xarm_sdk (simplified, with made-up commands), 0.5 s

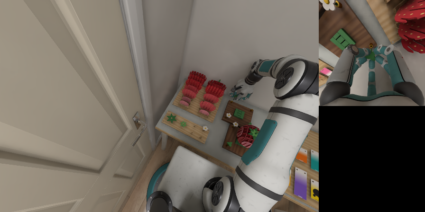R 686 14 89, 0 0 -100, 100 -1 0, 20, tips 0 -18 145, 20 -6 146, 10 14 146, -11 15 145, -20 -7 146. Base. Camera 2 219 831, 44 24 -87, 48 -88 0
arm.set_servo_cartesian([686.4, 13.9, 89.4, -179.9, -0.3, 89.4])
arm.set_gripper_position(108)
arm.move_thumb(0.0, -18.3, 145.0)
arm.move_index(19.6, -6.0, 145.9)
arm.move_middle(10.3, 14.2, 145.6)
arm.move_ring(-10.7, 14.7, 145.0)
arm.move_little(-20.4, -6.7, 145.6)
base.move(0.0, 0.0, 0.0)

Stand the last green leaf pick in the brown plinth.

arm.set_servo_cartesian([683.7, 12.1, 73.2, -178.2, -2.0, 88.5])
arm.set_gripper_position(91)
arm.move_thumb(0.0, -16.9, 144.3)
arm.move_index(14.6, -6.6, 143.9)
arm.move_middle(8.5, 12.4, 143.5)
arm.move_ring(-10.7, 13.7, 144.0)
arm.move_little(-14.6, -7.2, 143.4)
